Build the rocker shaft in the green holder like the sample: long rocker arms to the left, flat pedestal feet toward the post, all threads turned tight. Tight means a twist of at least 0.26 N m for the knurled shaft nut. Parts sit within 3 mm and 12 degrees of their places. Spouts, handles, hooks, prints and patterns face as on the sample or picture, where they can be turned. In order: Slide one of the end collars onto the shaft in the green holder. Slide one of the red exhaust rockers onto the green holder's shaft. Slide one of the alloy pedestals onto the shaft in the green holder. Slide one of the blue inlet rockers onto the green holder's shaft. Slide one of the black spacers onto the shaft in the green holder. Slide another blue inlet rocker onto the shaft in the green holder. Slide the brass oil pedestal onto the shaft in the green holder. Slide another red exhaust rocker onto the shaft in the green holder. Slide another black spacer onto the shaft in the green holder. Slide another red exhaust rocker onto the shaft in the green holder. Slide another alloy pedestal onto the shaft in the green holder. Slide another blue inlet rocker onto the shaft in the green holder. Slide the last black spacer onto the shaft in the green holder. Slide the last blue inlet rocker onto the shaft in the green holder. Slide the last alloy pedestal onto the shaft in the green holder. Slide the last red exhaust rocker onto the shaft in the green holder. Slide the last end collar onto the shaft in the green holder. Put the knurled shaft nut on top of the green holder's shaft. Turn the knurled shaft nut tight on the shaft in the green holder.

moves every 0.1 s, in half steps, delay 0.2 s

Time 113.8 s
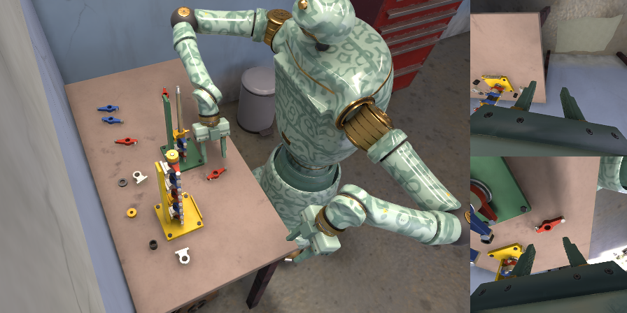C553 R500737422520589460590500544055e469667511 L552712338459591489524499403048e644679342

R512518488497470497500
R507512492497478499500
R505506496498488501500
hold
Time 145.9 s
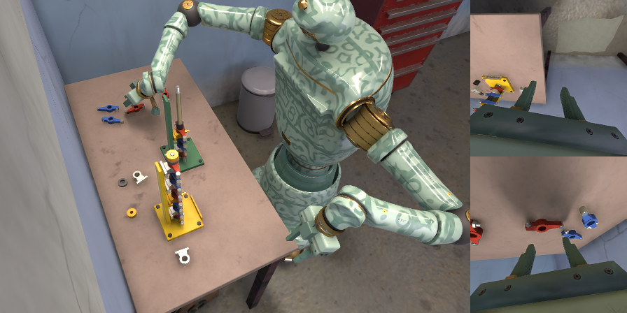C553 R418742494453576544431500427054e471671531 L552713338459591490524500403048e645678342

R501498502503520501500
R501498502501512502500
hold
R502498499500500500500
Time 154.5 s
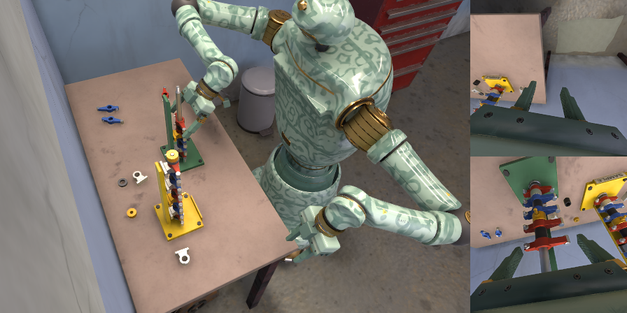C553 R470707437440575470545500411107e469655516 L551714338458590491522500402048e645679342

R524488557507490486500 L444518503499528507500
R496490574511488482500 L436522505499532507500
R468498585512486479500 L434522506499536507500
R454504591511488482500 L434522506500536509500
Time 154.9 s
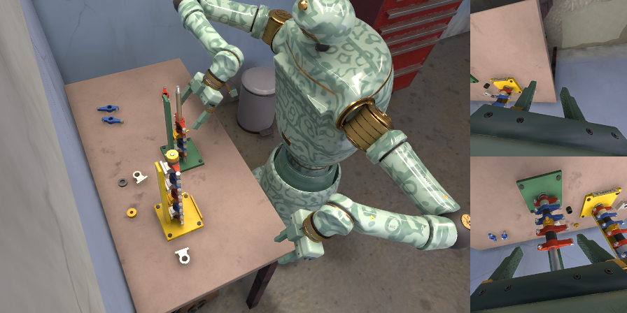C553 R474705448448580471550500413107e471654529 L540718339454589499504500400048e637674337

R454504598509492487500 L433522507501536511500
R460504600507494490500 L433524507501534511500
R465506602505494491500 L433524507502534508500e431472479
R470510604506494493500 L433522507502536508500
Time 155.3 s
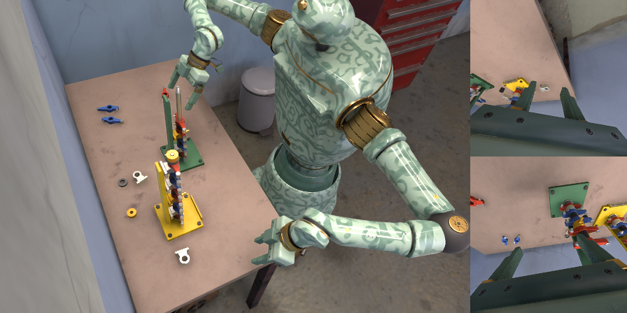C553 R465706468460588473556500417107e481660555 L526723340450586512477500403048e625666331

R477514603506494493500 L432522505502536510500
R488514604506496495500 L432520505504534509500
R502516605504496498500 L434522506503534507500
R510516603502496499500 L434524506503534507500
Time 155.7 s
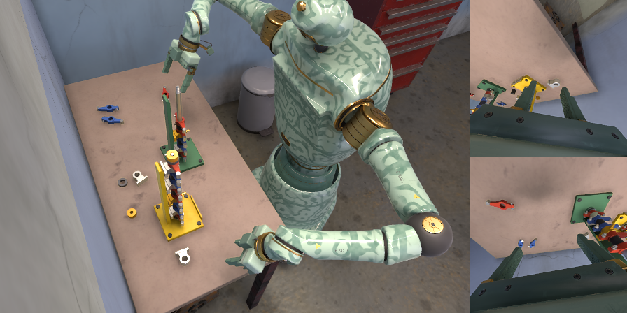C553 R460709493466591474560500420107e497665574 L510729341451582529450500414048e608662327

R516514603 L434524506504534509500
R517512591501498502500 L433522507506534508500
R515510572 L433522507505534506500e410544515
R508506547 L433522507505534506500e410556524
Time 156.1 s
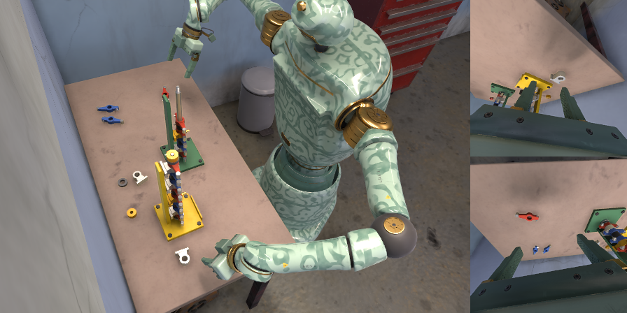C553 R463712512467590474561500421107e520667587 L497733342455579542432500427048e589665327

R503502521 L436524505505534506500e406562534
Re503508501 L445524505506530504500e408556540
L456518505503522503500e422544542
L473510504501514502500e449530532
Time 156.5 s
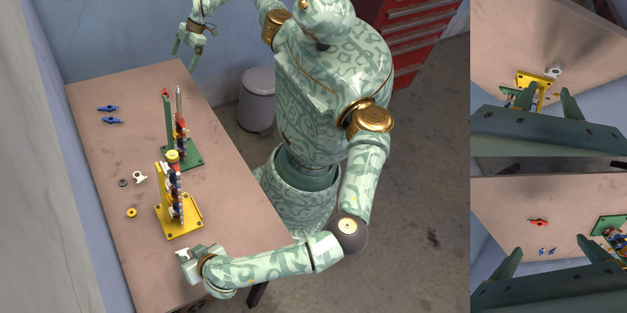C553 R464713518466590474562500421107e527668589 L482739343466575557414500448048e568678334

L490502502501506502500e479516516
Le497510503
hold
L502500499
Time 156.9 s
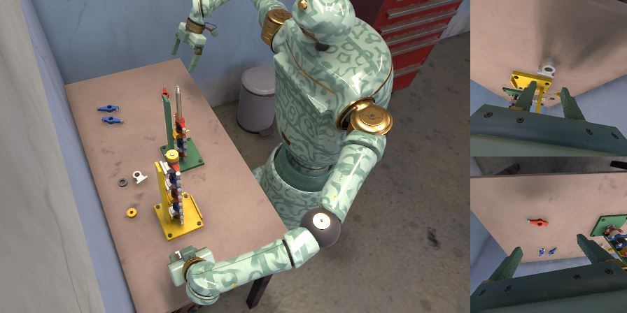C553 R464713518466590474562500421107e526668589 L480740343468574559412500453048e562682339

hold
hold
hold
L503524507500498500508e503522503
L506550513e504542509
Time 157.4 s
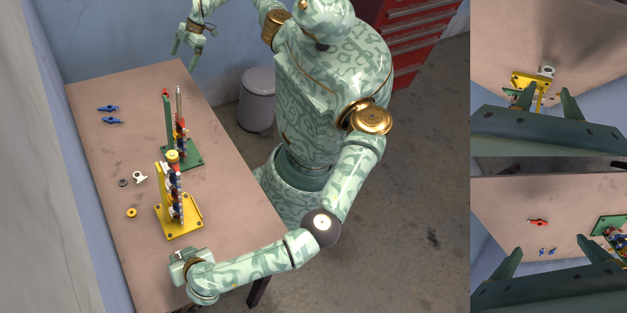C553 R464713518466590474562500421107e526668589 L480740343467574558412499452048e562682339

R502500499 L505558511502498499500e500546513
L502550505e492538517
L503532503e495526513
Le498512505
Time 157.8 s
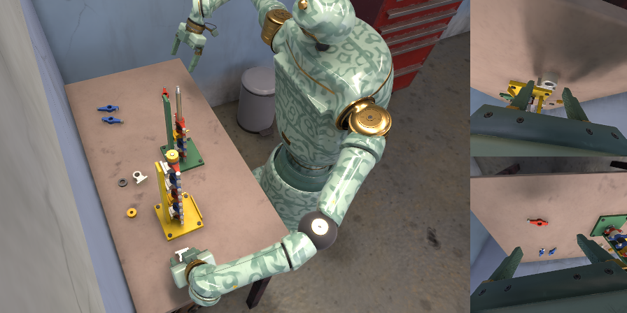C553 R464713518467591474562500421107e526668589 L480751345467574559413500451056e562691341

L500500500
hold
L500500500
hold
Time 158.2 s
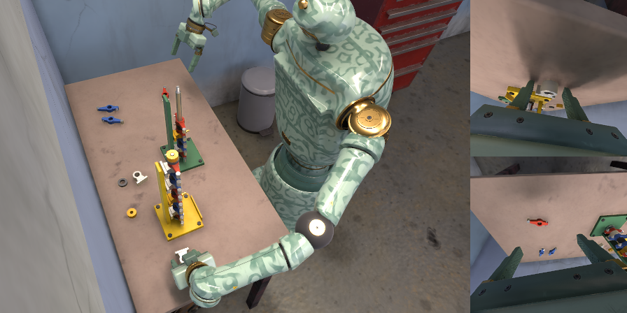C553 R464713518466590474562500421107e526668589 L480752345467574559413500451056e561693343

hold
hold
L502498499499500498460
L502498499500500500460
L500498500500500500460
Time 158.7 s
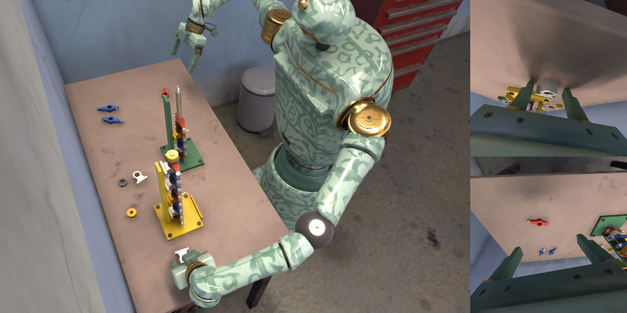C553 R464713518466590474562500421107e526668589 L481752345468574558413500451029e561692342

hold
L501484502
L501458502
L511436510500496500500
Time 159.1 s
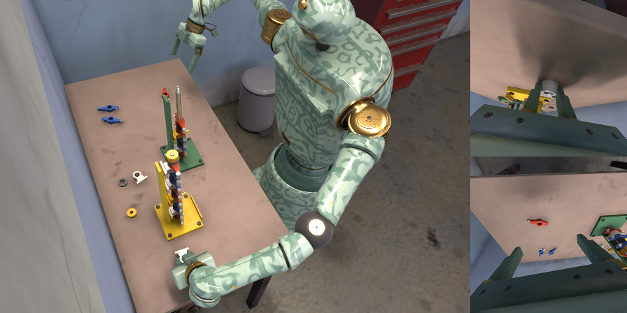C553 R464713518466591474562500421107e526668589 L480750345468574558413500451029e562692342

L531426530500490500500
L547432551501484502500
L556448569501480502500
L548454581503478501500
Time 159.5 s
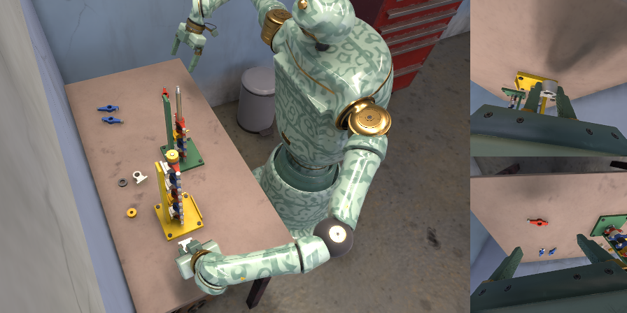C553 R464713518466590474562500421107e526668589 L488736353462575554418499443029e576686333

L533446586503478501500
L517434585502478499500
L502426582502480499500e503462492
L490422579503482501500e483464497
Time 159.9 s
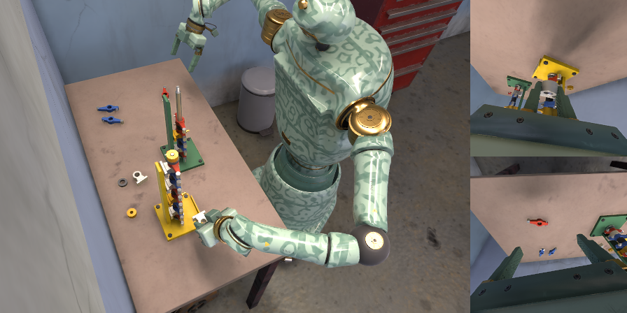C553 R464713518466590474562500421107e526668589 L493726368454575548427499431029e589680329

L481420575503484501500e468466502
L478418572502484499500
L474418569500482500500
L472420570500480500500
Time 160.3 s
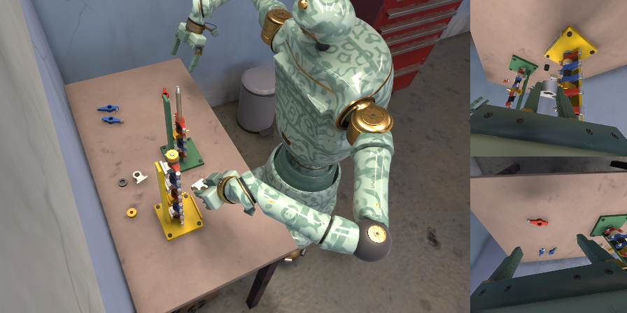C553 R464713518466590474562500421107e526668589 L490709384448574542437500422029e583672329

L472420570503478501500
L475420571503476501500
L475422571500472500500
L475430566500468500500
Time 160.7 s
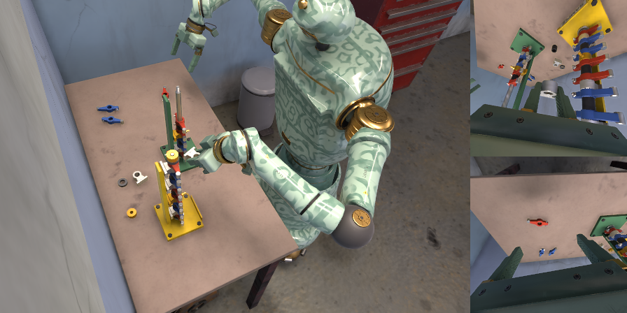C553 R464713518466591474562500421107e526668589 L483690401440574532453500412029e569662333

L478442558501464502500
L482454548503462501500
L484462538500462500500
L485466531500462500500
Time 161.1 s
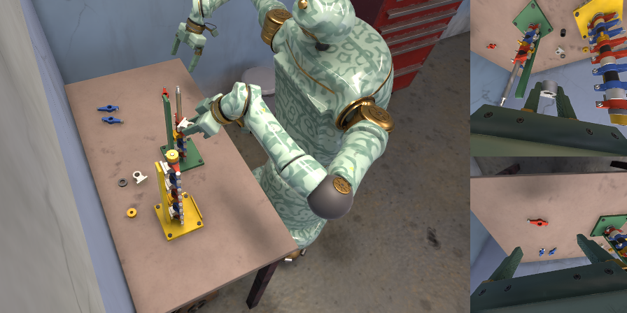C553 R464713518466591474562500421107e526668589 L479680411434574517475500403029e556647344

L487468526500462500500
L488470521502462499500
L488472517500462500500
L487474515500462500500
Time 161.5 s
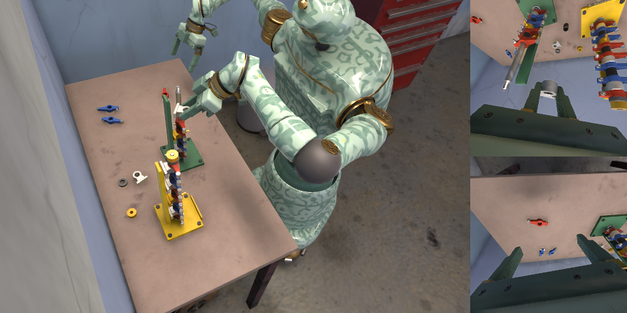C553 R464713518466591474562500421107e526668589 L475672417433574495507500400029e548634356

L487474515500462500500
L488474517500462500500
L488476517500464500500
L485482531500466500500
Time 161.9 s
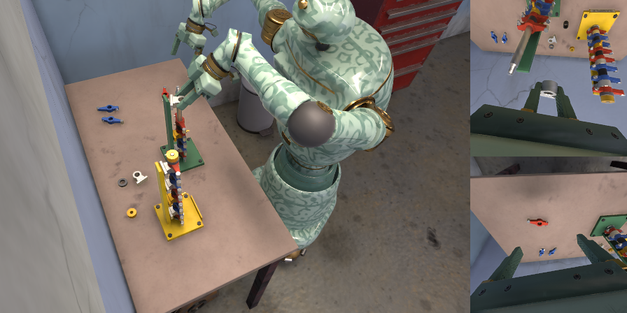C553 R464713518466591474562500421107e526668589 L472667421437574476535499406029e545623371

L484490556500466500500
L485500568500474500500
L490508564501488502500
L495508542501496502500
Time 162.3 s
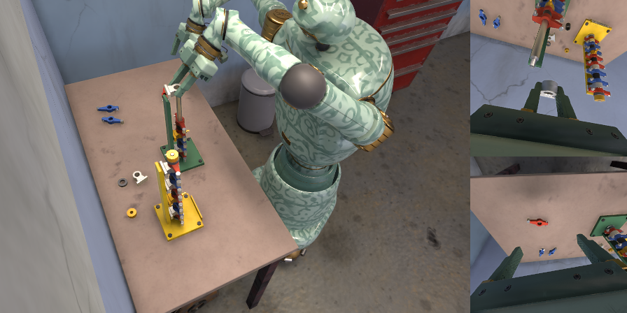C553 R464713518466591474562500421107e526668589 L468666430444574464553499415029e540617392

L499504518
hold
L500498500
hold
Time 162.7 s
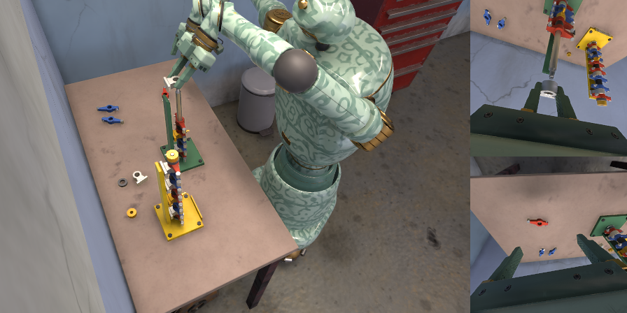C553 R464713518466590474562500421107e526668589 L467667436444574463555500416029e539618398

hold
hold
L505504502500498500500
L508512503
L505526502500498500500
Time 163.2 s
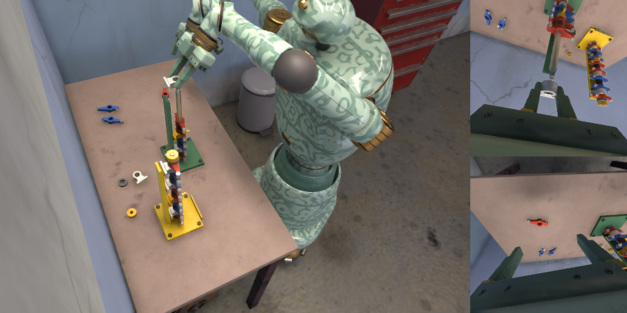C553 R464713518466590474562500421107e526668589 L468668436444574462555500417029e539618398

L503538501
L503546501
L503550501
L500568500
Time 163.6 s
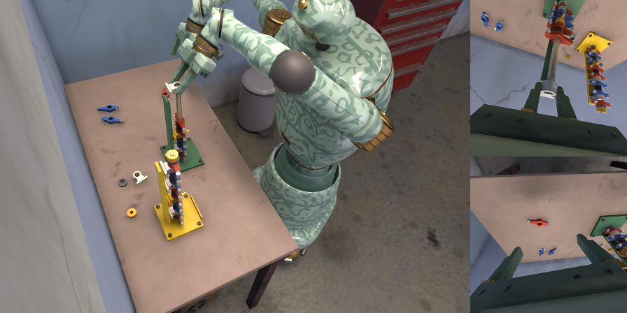C553 R464713518466590474562500421107e526668589 L468674436444574462556500417029e537620398

L500580500
L501590502
L501592502
L501572502
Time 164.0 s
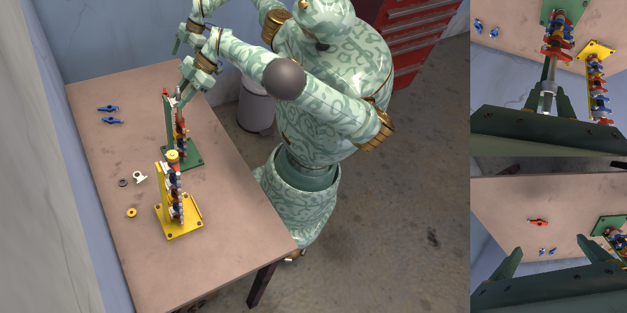C553 R464713518466590474562500421107e526668589 L468692436445574462556499417029e533626399

L503546501
L503520501
hold
hold
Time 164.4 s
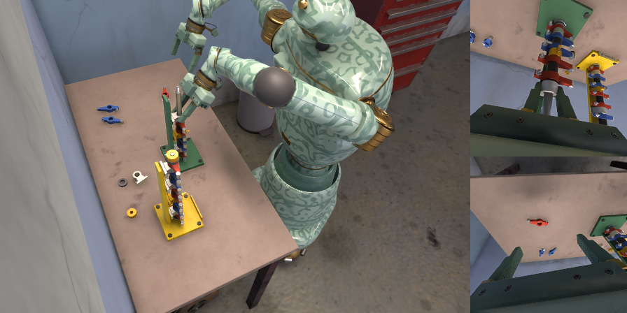C553 R464713518466590474562500421107e526668589 L468703436444574462556500417029e530632400

L501500502500500500526
hold
hold
hold
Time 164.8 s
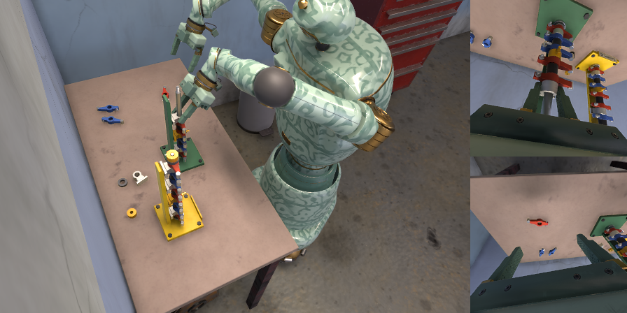C553 R464713518466590474562500421107e526668589 L468703437444574462556499417055e530632400

R490504492498502501500 L514496507
R467512480497510503500 L536490521
R445520466496518506500 L554486513502500499500
R428528454494524507500 L566488481505502496500
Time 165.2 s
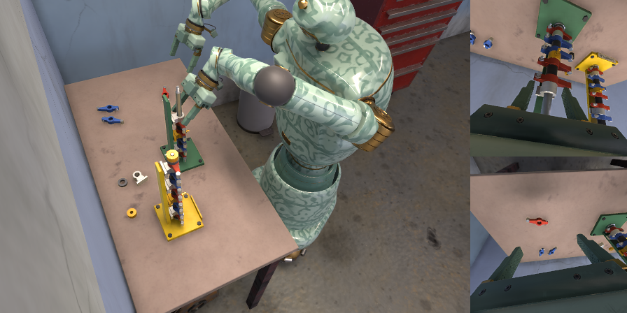C553 R459715515464590474558500418107e523667588 L473702440444574462556500417055e531630402

R418532445493526510500 L563496440505504491500
R414534442494528511500 L550504411506504489500e527490395
R413534445496528511500 L539506397506504489500e533504379
R413532445496528511500 L536506391506506489500e543512377
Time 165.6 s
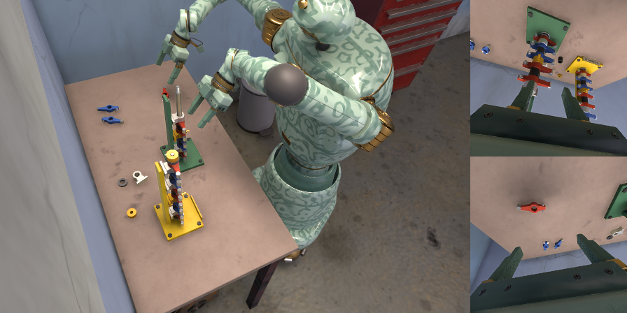C553 R444722505455587478543500410107e504667579 L485701429447578467554500416055e536624388

R413532445494530511500e421506428 L538506390506506489500e554516378
R415532444495530513500e425506422 L539506392504504489500e561520384
R415534444497528512500 L542506395505504491500e571526395
R413534445499528512500 L548508397504504489500
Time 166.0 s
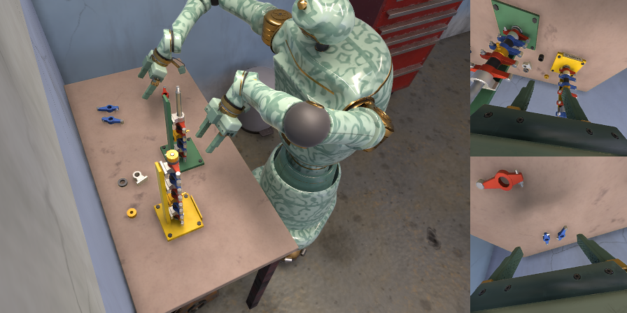C553 R423730492443582488521500402107e487669564 L494703403452584473549500413055e547628362

R414534447499528512500 L553508399504504489500
R417532448499528512500 L558510401505504491500
R427528452499524512500 L562510404505504491500
R443522462500520509500 L563510407502504490500
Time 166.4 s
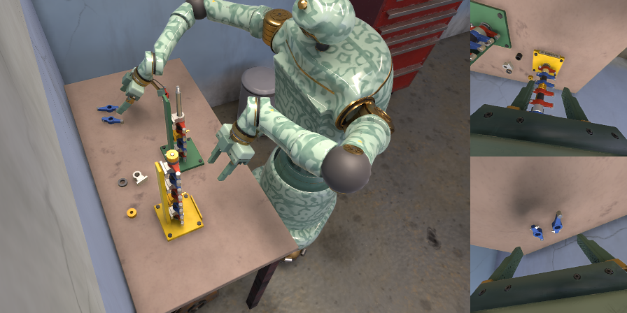C553 R406737482437577498503500400107e475674544 L504705385457587478547501411055e567635341

R463514477501512506500 L566510408502502490500
R483504492499506503500 L568510408503502492500
L570510409503502492500
R501498502 L571510410502504490500
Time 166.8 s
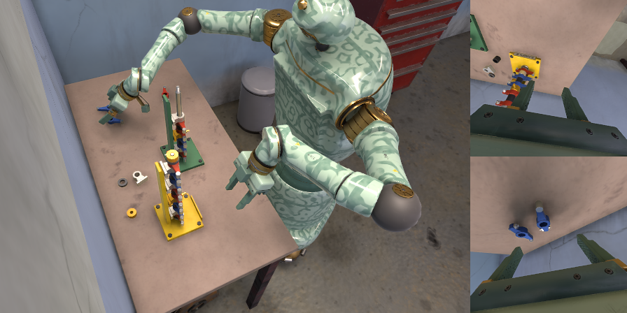C553 R398741476434575505493500400107e472677532 L517707365461590482544501410055e594646330

R500500500 L573512414501506493500
L576512417500508496500
L584512424498510496500
L592512436497516499500
